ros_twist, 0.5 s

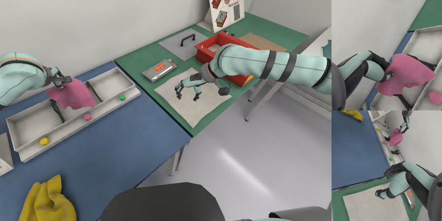R 462 -132 152, 0 1 -100, 34 94 0, 46, tips 13 10 105, 20 68 105, 5 68 106. L 542 334 174, 10 8 -99, -95 -28 -12, 0, tips 15 -33 103, 20 -47 105, 5 -44 105. Base. Camera 114 -7 577, 57 -7 -82, -11 -99 1

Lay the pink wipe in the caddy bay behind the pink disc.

right_twist: {linear: {x: 0.000, y: 0.000, z: 0.000}, angular: {x: 0.00, y: 0.00, z: 0.00}}
right_gripper: {position: 0.046}
right_thumb: {thumb_x: 0.000, thumb_y: 0.000, thumb_z: 0.000}
right_index: {index_x: 0.000, index_y: 0.000, index_z: 0.000}
right_middle: {middle_x: 0.000, middle_y: 0.000, middle_z: 0.000}
left_twist: {linear: {x: 0.052, y: 0.037, z: -0.126}, angular: {x: 0.07, y: -0.11, z: 0.00}}
left_gripper: {position: 0.000}
left_thumb: {thumb_x: 0.000, thumb_y: 0.000, thumb_z: 0.000}
left_index: {index_x: 0.000, index_y: 0.000, index_z: 0.000}
left_middle: {middle_x: 0.000, middle_y: 0.000, middle_z: 0.000}
cmd_vel: {linear: {x: 0.000, y: 0.000}, angular: {z: 0.000}}
